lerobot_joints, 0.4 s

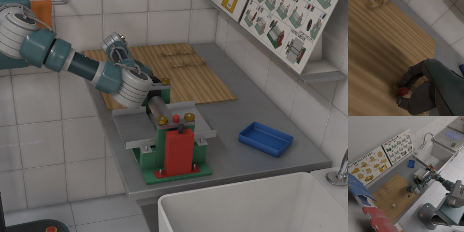R joints 64 21 -88 110 28 -91 90, 488 62 883, 0 0 -100, 100 -4 0, 20, tips 15 27 125, 24 62 126, 6 63 125, -10 42 56, -22 41 51. Torso joints 722. Base. Camera -12 -1479 1739, 33 79 -51, 93 -35 6
{"j1.pos": 63.8, "j2.pos": 20.8, "j3.pos": -87.8, "j4.pos": 109.7, "j5.pos": 27.5, "j6.pos": -91.1, "j7.pos": 89.6, "grip.pos": 21, "thumb_x.pos": 15.1, "thumb_y.pos": 27.2, "thumb_z.pos": 124.7, "index_x.pos": 24.2, "index_y.pos": 62.3, "index_z.pos": 125.6, "middle_x.pos": 6.3, "middle_y.pos": 62.8, "middle_z.pos": 125.2, "ring_x.pos": -10.3, "ring_y.pos": 42.4, "ring_z.pos": 56.3, "little_x.pos": -22.0, "little_y.pos": 41.3, "little_z.pos": 51.2, "t1.pos": 721.8, "forward.pos": 0.0, "left.pos": 0.0, "turn_left.pos": 0.0}

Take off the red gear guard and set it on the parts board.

{"j1.pos": 63.8, "j2.pos": 20.8, "j3.pos": -87.9, "j4.pos": 109.7, "j5.pos": 27.5, "j6.pos": -91.2, "j7.pos": 89.6, "grip.pos": 73, "thumb_x.pos": 15.0, "thumb_y.pos": 1.5, "thumb_z.pos": 124.8, "index_x.pos": 23.8, "index_y.pos": 90.9, "index_z.pos": 125.7, "middle_x.pos": 6.3, "middle_y.pos": 90.6, "middle_z.pos": 125.4, "ring_x.pos": -10.2, "ring_y.pos": 40.6, "ring_z.pos": 65.3, "little_x.pos": -20.9, "little_y.pos": 39.5, "little_z.pos": 58.6, "t1.pos": 721.8, "forward.pos": -0.1, "left.pos": 0.0, "turn_left.pos": 0.0}
